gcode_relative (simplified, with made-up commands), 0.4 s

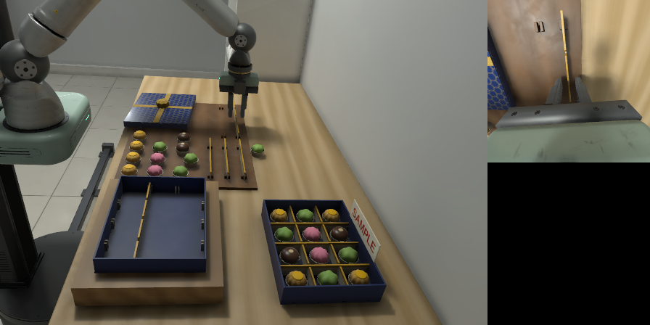R 601 43 42, 0 0 -100, 100 0 0, 26. Base. Camera 489 -1022 528, 12 84 -52, 99 -9 8

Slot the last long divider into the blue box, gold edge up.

G91 G1 X-0.5 Y0.0 Z-10.1
